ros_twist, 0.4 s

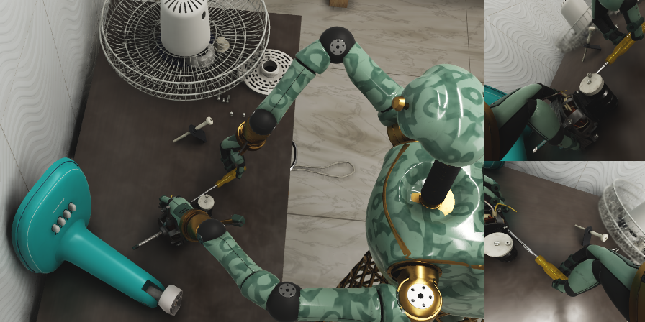R 425 -169 50, -13 37 -92, 69 -63 -36, 10, tips 13 27 104, 17 50 106, 4 50 105. L 532 -37 48, 13 -10 -99, -68 71 -17, 71, tips 3 1 103, 18 -84 106, 3 -81 105. Camera 373 714 1615, 2 -50 -86, -100 -9 3

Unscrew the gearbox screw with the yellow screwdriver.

right_twist: {linear: {x: -0.004, y: 0.004, z: 0.007}, angular: {x: -0.68, y: -0.66, z: -0.01}}
right_gripper: {position: 0.001}
right_thumb: {thumb_x: 0.000, thumb_y: 0.000, thumb_z: 0.000}
right_index: {index_x: 0.000, index_y: 0.000, index_z: 0.000}
right_middle: {middle_x: 0.000, middle_y: 0.000, middle_z: 0.000}
left_twist: {linear: {x: 0.000, y: 0.000, z: 0.000}, angular: {x: 0.00, y: 0.00, z: 0.00}}
left_gripper: {position: 0.056}
left_thumb: {thumb_x: 0.000, thumb_y: 0.000, thumb_z: 0.000}
left_index: {index_x: 0.000, index_y: 0.000, index_z: 0.000}
left_middle: {middle_x: 0.000, middle_y: 0.000, middle_z: 0.000}
